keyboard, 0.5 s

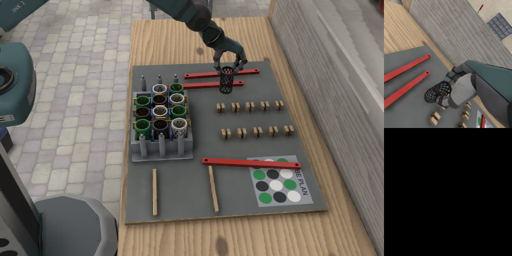R 129 701 959, 0 100 0, 96 0 27, 39, tips 15 19 124, 24 73 125, 6 74 125. Base. Camera 843, 1 71 70, 100 -2 0

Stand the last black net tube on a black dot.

> a62 r75 s14 x15 thumb 1 1 -1 index -1 -1 1 middle 0 -2 1
